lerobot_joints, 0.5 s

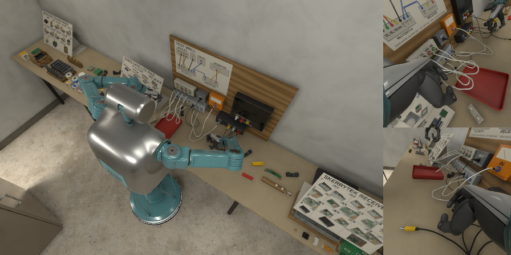R joints 88 59 -127 87 -22 38 111, 394 -259 72, -35 30 -89, 60 80 3, 11, tips 18 29 107, 18 65 108, 7 43 74. L joints 65 71 -76 123 73 -44 27, 407 207 183, -14 -22 -96, -86 51 1, 10, tips 17 -29 107, 18 -65 108, 6 -43 74. Torso joints 365. Base. Camera -264 -565 1418, 44 30 -84, 57 -82 1
{"right_j1.pos": 87.9, "right_j2.pos": 58.9, "right_j3.pos": -127.3, "right_j4.pos": 87.4, "right_j5.pos": -21.7, "right_j6.pos": 37.7, "right_j7.pos": 110.5, "right_grip.pos": 11, "right_thumb_x.pos": 17.5, "right_thumb_y.pos": 28.8, "right_thumb_z.pos": 106.7, "right_index_x.pos": 17.6, "right_index_y.pos": 65.4, "right_index_z.pos": 107.9, "right_middle_x.pos": 6.7, "right_middle_y.pos": 43.4, "right_middle_z.pos": 73.8, "left_j1.pos": 64.5, "left_j2.pos": 71.0, "left_j3.pos": -75.7, "left_j4.pos": 123.3, "left_j5.pos": 72.6, "left_j6.pos": -44.0, "left_j7.pos": 26.9, "left_grip.pos": 11, "left_thumb_x.pos": 17.5, "left_thumb_y.pos": -29.1, "left_thumb_z.pos": 106.5, "left_index_x.pos": 17.5, "left_index_y.pos": -65.2, "left_index_z.pos": 108.1, "left_middle_x.pos": 6.5, "left_middle_y.pos": -43.2, "left_middle_z.pos": 74.2, "t1.pos": 365.5, "forward.pos": 0.0, "left.pos": 0.0, "turn_left.pos": 0.0}

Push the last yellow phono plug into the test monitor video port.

{"right_j1.pos": 82.8, "right_j2.pos": 53.5, "right_j3.pos": -124.0, "right_j4.pos": 81.6, "right_j5.pos": -30.9, "right_j6.pos": 50.8, "right_j7.pos": 103.3, "right_grip.pos": 11, "right_thumb_x.pos": 16.8, "right_thumb_y.pos": 28.1, "right_thumb_z.pos": 105.9, "right_index_x.pos": 17.3, "right_index_y.pos": 66.1, "right_index_z.pos": 107.6, "right_middle_x.pos": 6.7, "right_middle_y.pos": 43.5, "right_middle_z.pos": 73.9, "left_j1.pos": 64.5, "left_j2.pos": 71.0, "left_j3.pos": -75.7, "left_j4.pos": 123.3, "left_j5.pos": 72.6, "left_j6.pos": -44.0, "left_j7.pos": 26.9, "left_grip.pos": 10, "left_thumb_x.pos": 17.5, "left_thumb_y.pos": -28.5, "left_thumb_z.pos": 106.8, "left_index_x.pos": 17.2, "left_index_y.pos": -65.9, "left_index_z.pos": 108.0, "left_middle_x.pos": 6.5, "left_middle_y.pos": -43.4, "left_middle_z.pos": 73.7, "t1.pos": 365.5, "forward.pos": 0.0, "left.pos": -0.1, "turn_left.pos": 0.0}
